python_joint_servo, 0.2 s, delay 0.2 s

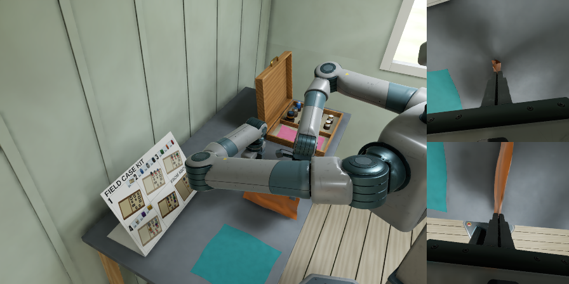R joints 91 -3 -113 119 -102 70 -77, 354 90 117, 0 0 -100, 35 -94 0, 2. L joints 75 37 -91 112 75 -85 96, 534 159 117, -1 0 -100, 35 -94 0, 2. Torso joints 795. Base. Camera -151 857 1045, 64 -47 -61, -59 -81 0
right.servo_j([1.583, -0.052, -1.981, 2.079, -1.775, 1.214, -1.337])
right.gripper.move(0.002)
left.servo_j([1.302, 0.652, -1.585, 1.959, 1.306, -1.492, 1.681])
left.gripper.move(0.002)
torso.move(0.795)
base.move(0.000, 0.000, 0.000)

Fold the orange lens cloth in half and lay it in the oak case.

right.servo_j([1.555, 0.021, -2.039, 2.091, -1.838, 1.184, -1.376])
right.gripper.move(0.003)
left.servo_j([1.268, 0.566, -1.595, 1.863, 1.270, -1.469, 1.678])
left.gripper.move(0.003)
